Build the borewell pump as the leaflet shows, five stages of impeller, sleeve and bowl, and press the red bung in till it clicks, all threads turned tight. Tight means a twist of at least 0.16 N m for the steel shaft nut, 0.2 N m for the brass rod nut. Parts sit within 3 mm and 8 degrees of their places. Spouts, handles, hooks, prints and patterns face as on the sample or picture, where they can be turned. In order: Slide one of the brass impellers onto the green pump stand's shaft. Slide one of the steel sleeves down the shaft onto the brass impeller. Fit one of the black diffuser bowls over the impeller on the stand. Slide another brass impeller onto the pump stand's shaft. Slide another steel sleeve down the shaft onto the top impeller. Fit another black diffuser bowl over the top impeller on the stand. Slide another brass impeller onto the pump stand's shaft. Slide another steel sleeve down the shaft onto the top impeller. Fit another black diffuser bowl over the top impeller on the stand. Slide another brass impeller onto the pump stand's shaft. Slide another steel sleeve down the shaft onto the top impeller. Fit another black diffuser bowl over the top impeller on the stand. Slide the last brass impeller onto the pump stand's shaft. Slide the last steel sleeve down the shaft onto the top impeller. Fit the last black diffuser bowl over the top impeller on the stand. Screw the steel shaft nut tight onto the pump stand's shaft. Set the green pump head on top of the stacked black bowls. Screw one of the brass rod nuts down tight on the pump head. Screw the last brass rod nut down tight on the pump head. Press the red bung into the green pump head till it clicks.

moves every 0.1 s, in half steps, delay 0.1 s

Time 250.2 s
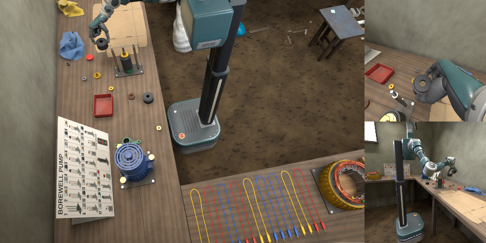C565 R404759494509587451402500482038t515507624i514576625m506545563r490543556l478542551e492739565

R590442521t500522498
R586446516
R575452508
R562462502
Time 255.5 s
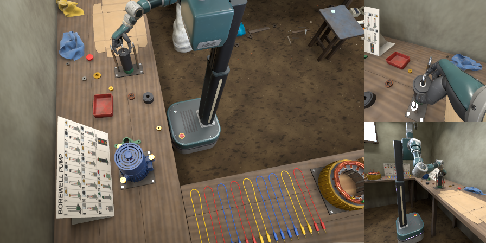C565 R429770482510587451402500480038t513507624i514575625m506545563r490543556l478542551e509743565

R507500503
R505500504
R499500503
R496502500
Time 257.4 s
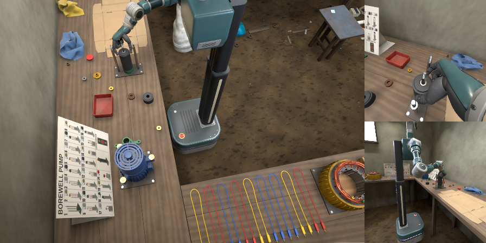C565 R429772482510587451402500480043t515504624i514579625m506545563r490543556l478542551e510743566

Rt500499500m500498507l501497503
Rt500502500m500498507r500498507l501498506
Rt500504500i501506500m500500506l500500504
Rt500504500i501506500m500500505r500500504l500500503
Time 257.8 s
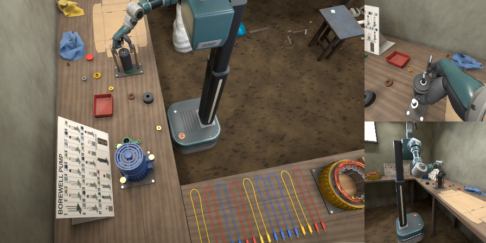C565 R429772482510587451402500480044t515504624i514583626m506543570r490541562l479539556e510743566

Ri501507500r500500502l500500502
Ri501507499m500500502r500500502
R498496497i501507499l500500502
R498494497i501508499r500500502
R498492497r500499501
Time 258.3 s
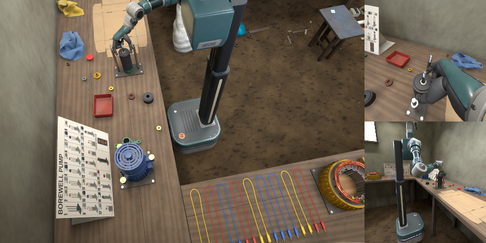C565 R429772483510587451402500480042t515507624i515584625m506543574r490541565l478539559e510743566

R497490499i501509499
R495490503
R493490511
R492490521i500508499
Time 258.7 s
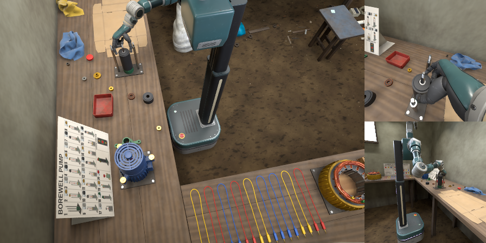C565 R429771484510587451402500480044t515507624i515587625m506543574r490540566l478539559e510742567

R492490533
R491488543i500502500
R494490544i499496501
R495490538i499494501
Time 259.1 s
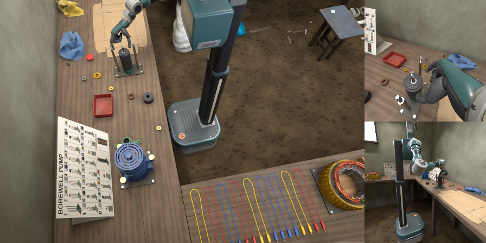C565 R427769492510587451402500480046t515507624i515592625m506543574r490540566l478539559e511735572

R496494528
R497496518i500497500
R498498508
R501498502
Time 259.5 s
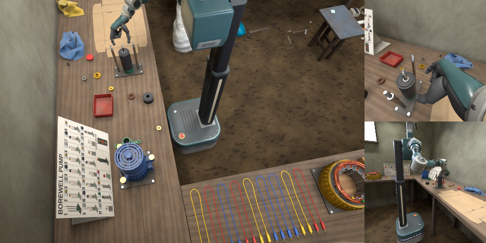C565 R426768497510587451402500480043t515507624i515586625m506543574r490540566l478539559e512732574

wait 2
Ri500501500
Rt500496501i500506501
Rt500489500i500513500
Rt500484499i500516499
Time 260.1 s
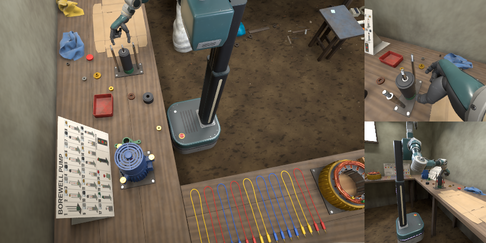C565 R426768497510587451402500480051t515502625i515593626m506543574r490540566l478539559e512732574

Rt501485498i501513498
hold
Rt500496499
hold
hold
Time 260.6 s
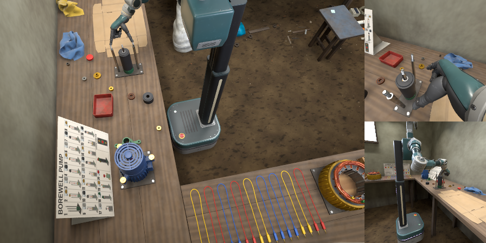C565 R426768497510587451402500480071t515487623i516604624m506543574r490540566l478539559e512732574

R495504499500498500500t500505501i500495501
R485510498500496500500t500511501i499489501
R468522494500492500500t500513501i499488501e465508493
R452532489500488500500t500512499i500492499e451516485
R437542484500484500500t500511494i500491491e435524474
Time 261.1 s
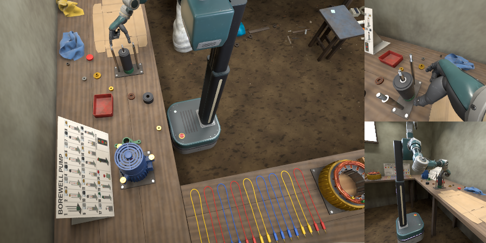C565 R421771496512587451403500476053t515499624i515592626m506543574r490540566l478539559e505734573

R426550477500480500500t500512486i500490485e427534460
R420556469501480502500t501511484i501489483
R419556462501480502500t501509488i502491490
R421556459501480502500t501511494i502490496
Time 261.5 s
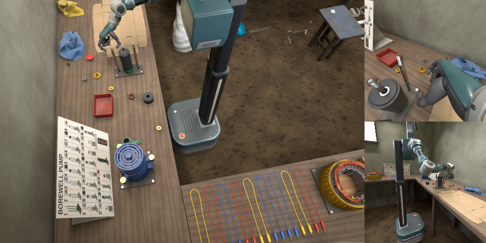C565 R406782492519587454407500462032t516514610i516578610m506543574r490540566l478539559e489742562

R424554455501482502500t501510498i501490499
R427556453501482502500t501510499i500495499
R434556456501484502500i501495500
R447552462501486502500t499497499i500498499
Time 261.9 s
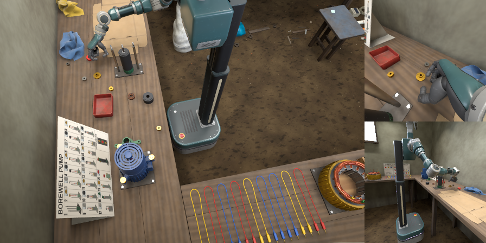C565 R390794482526586457414500450015t517526606i517569607m506543574r490540566l478539559e472747544

R460544468501490502500t499494500i500498500
R473530479501494502500t500499500i500499500
R486518485
R496508493t501504500
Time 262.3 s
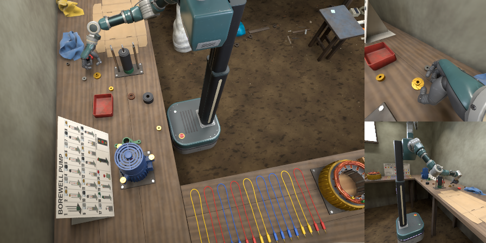C565 R382802477528587459417500444016t517524606i517566607m506543574r490540566l478539559e465747534

R501502497500500500500t500501500i500498500
Rt500505499i501494498m500500498r500501498l501500499
Rt500501500i500499500m500500501r499500500l501500500
Rt500505499i500496499m500500499r500500499l501500499
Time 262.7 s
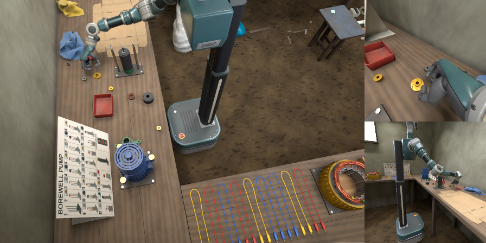C565 R381803476529586459417500444010t517528606i518563607m506543573r490540565l479539559e464747533

Rt500500501i499503501m500500501r500500501l500500501
hold
hold
hold
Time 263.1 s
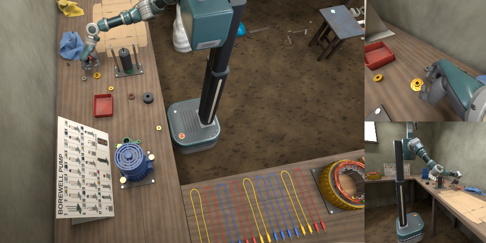C565 R381803476528587459417500444010t517529607i517565607m506543574r490540566l479539560e464747533

hold
R503498501
hold
hold
R502498499
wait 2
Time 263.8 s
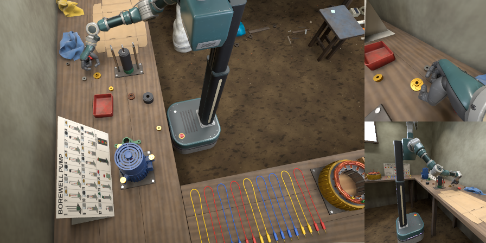C565 R381803477528587459417500444011t517529607i517566608m506543574r490540566l479539560e464747533

R504500495500504500500
R508504493500508500500
R511510491501514502500
R513514487501520502500
R517518482500524500500
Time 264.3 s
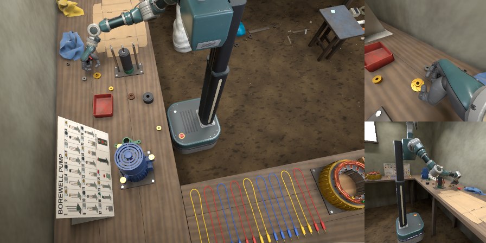C565 R382804475525587457413500450011t517529607i517566608m506543574r490540566l479539560e468750535

R519520481500526500500
R516522484500522500500
R512522486500518500500
R507520491
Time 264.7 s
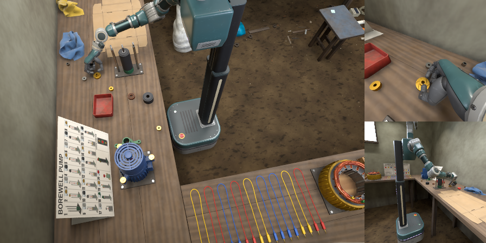C565 R384809472518587453406500465011t517529607i517566608m506543574r490540566l479539560e474753535

R505516497500504500500
R502508499
R503506498
hold
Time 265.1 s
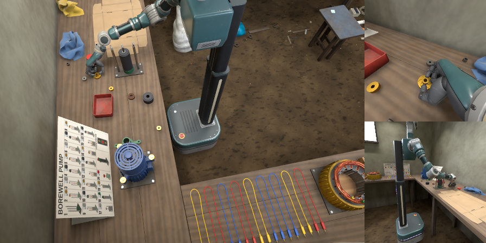C565 R385812471516587453405500468011t517529607i517566608m506543574r490540566l479539560e474754534

hold
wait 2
R502502499
R502504499
Rt500499500
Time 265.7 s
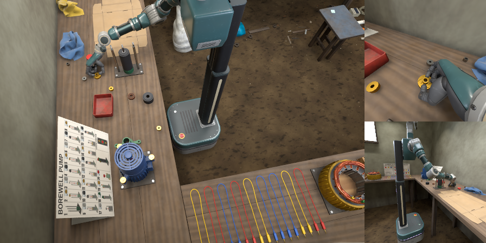C565 R385812471516587453405500468011t518529606i517565607m506543574r490540566l479539560e474754534

R503504498
hold
Ri500500501
Rt500502500i500498501
R503500498t500505501i501496501
R503498498t500505500
Ri501495500
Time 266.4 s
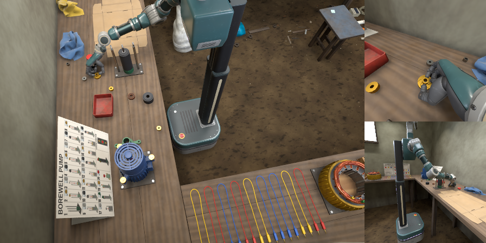C565 R385812471516587453405500468007t518531606i518563608m506543574r490540566l479539560e474754534

Rt500502500i500495500
Rt500498500i500499500
Rt500501498i500498498m500500499r500500499l500500499
Rt501505497i501495497m500500497r500500497l500500497
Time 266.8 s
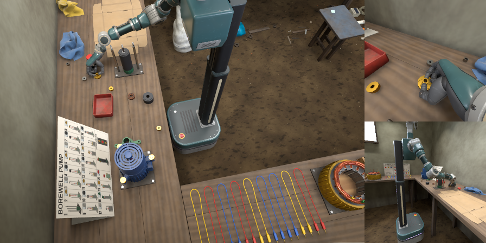C565 R385812471516587453405500468006t518531607i518560608m506543574r490540566l479539560e474754534

Rt501507496i501494496l501500497
Rt500502499i500498499m500500497r500500497
R503494498i500497499m500500497r500500497l501501498
R502490499m500500497l500500498
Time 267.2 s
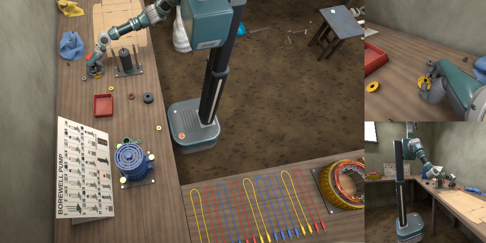C565 R385812471516587453405500468004t518533606i518560607m506543570r490540563l479539557e474754534

R503480501m500500497r500500497l500500498
R502468503m500500497l500500498
R508452514500502500500
R513440525t500502499i501496498m500501498r500501499l500501499
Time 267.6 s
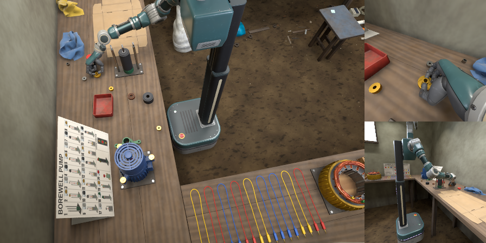C565 R385807472516587453405500468004t518533606i518560608m506543566r490540560l479540554e475753537

R522430536t500503499i501495498m500501498r500501498l500501499
R527424542t500504498i501494497l500501498
R538422547500502500500t500505498i501493497m500501498r499501498
R547420547l500501498
